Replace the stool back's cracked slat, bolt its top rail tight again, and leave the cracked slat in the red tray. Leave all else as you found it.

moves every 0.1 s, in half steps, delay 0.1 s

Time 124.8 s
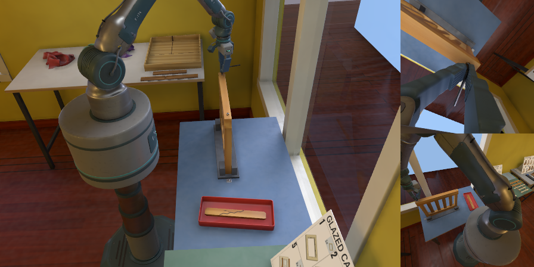C539 R517692596500600500476500597004e466561549

R496498489500598500500
R495498491500598500500
R495498491502592501500
R495498494502560501500
hold
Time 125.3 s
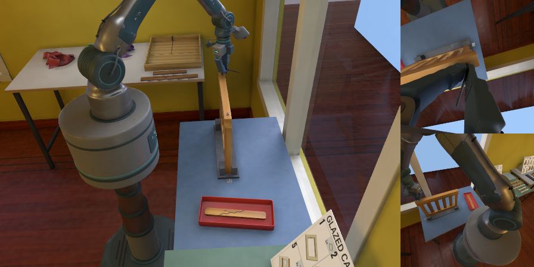C539 R517692594500600500561500579004e466560549

hold
hold
R495498496500530500500
R494498495502558501500
R492498494503568500500
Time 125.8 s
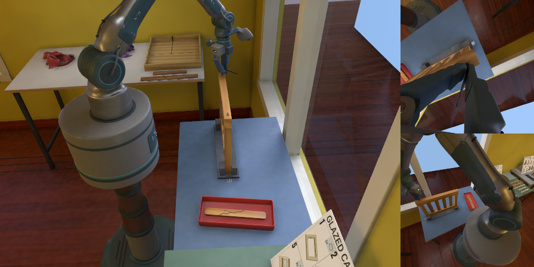C539 R516692593500600499573501569004e466560549

R492500494503564500500
R492500497500542500500
R494500498500520500500
hold
hold
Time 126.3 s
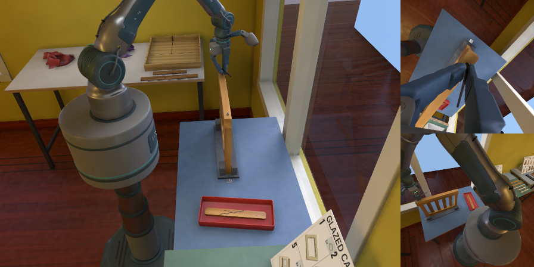C539 R516692593499600499594501534005e465560548

R497500498501488498500
R498498499501472498500
R498492499501480498500
R497486498
R497476498
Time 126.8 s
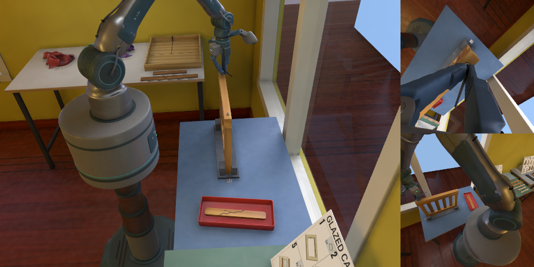C539 R516692593500600500589500546004e465559548

R500470493500496500500
R517480465501486498500
R534496436501474498500
R546504407502464497500
R551508391501458496500
